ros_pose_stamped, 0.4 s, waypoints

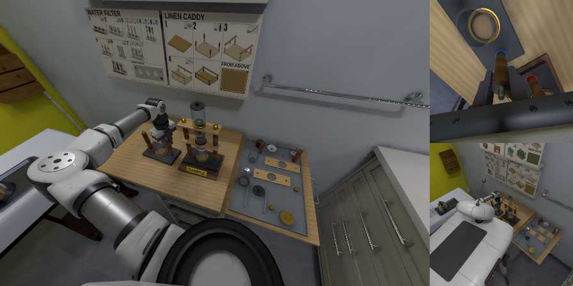R 740 284 122, 0 0 -100, 83 -56 0, 24. Base. Head 4 47. Camera 249 5 673, 68 5 -73, 7 -100 0
pose: {position: {x: 0.7395, y: 0.2841, z: 0.1223}, orientation: {x: -0.883, y: -0.469, z: -0.003, w: 0.001}}
gripper: {position: 0.0240}
base: {forward: 0.0000, left: 0.0000, turn_left: 0.000}
head: {pan: 0.071, tilt: 0.820}

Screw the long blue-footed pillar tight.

pose: {position: {x: 0.7395, y: 0.2842, z: 0.1222}, orientation: {x: -0.922, y: -0.387, z: -0.004, w: 0.002}}
gripper: {position: 0.0340}
base: {forward: -0.0001, left: 0.0000, turn_left: 0.000}
head: {pan: 0.069, tilt: 0.819}
